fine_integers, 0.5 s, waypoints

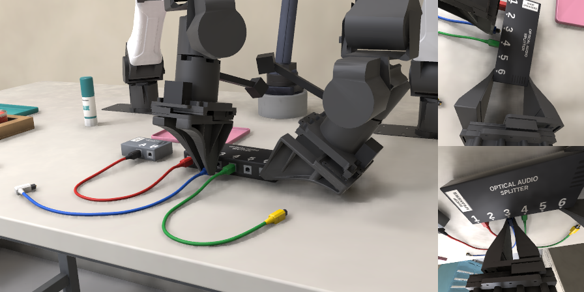R 393 41 18, 22 -2 -97, 10 100 0, 9. L 348 125 17, -6 -57 -82, -100 9 1, 60. Camera 991 379 256, -84 -45 -29, -46 89 -4
39253,4119,1789,1386,29120,-207,896,34828,12532,1691,17833,-19404,5493,5967

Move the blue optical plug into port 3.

38983,4203,1989,1324,29108,-219,0,34871,12572,1650,17801,-19384,5458,4941
